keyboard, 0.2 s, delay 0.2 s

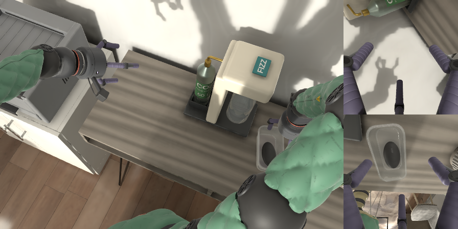R 363 927 344, 11 99 -1, 93 -9 35, 102. L -140 742 505, 65 64 41, -44 76 -48, 101. Camera 1069, 0 91 42, 100 0 0

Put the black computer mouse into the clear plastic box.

R> r4 s1 l1
